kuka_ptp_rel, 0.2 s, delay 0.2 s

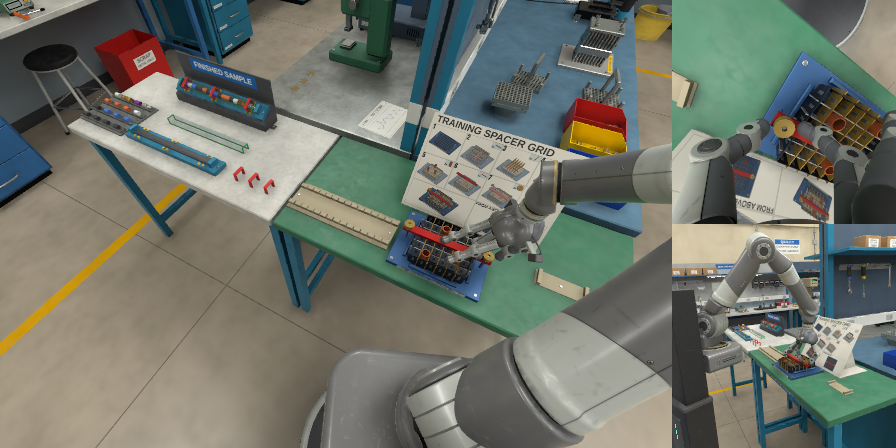R joints 63 35 40 116 -40 49 -115, 472 -211 87, -2 9 -100, -9 99 9, 37, tips 0 -31 176, 30 125 157, 0 29 178, -30 125 157. Torso joints 816. Base. Camera 13 163 816, 58 5 -81, 9 -100 0

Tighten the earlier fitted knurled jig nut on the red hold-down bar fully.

PTP_REL {A1 0.18, A2 -0.05, A3 0.09, A4 0.16, A5 0.11, A6 -0.36, A7 -0.01}
GRIP(28.9)
SET_thumb({thumb_x 0.0, thumb_y 4.6, thumb_z -0.1})
SET_middle({middle_x 0.0, middle_y -3.6, middle_z 0.1})
